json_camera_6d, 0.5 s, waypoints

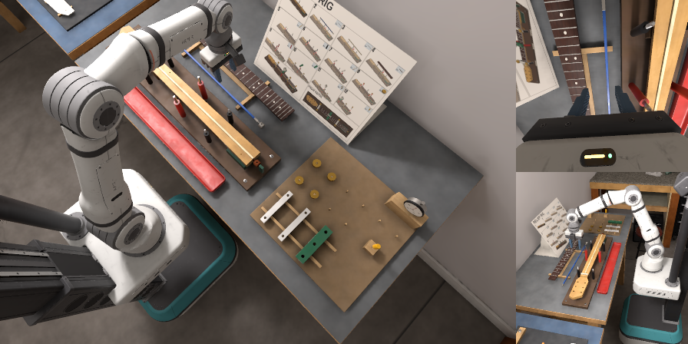R -97 -301 938, 2 30 95, -73 66 -19, 48. Camera 891, -2 -31 -95
{"arm": {"position": [-0.097, -0.301, 0.938], "rotation": [0.685, 0.690, -0.232, -0.728, 0.659, -0.191], "gripper": 0.048}}

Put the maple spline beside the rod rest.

{"arm": {"position": [-0.168, -0.207, 0.913], "rotation": [0.695, 0.681, -0.230, -0.719, 0.664, -0.204], "gripper": 0.021}}
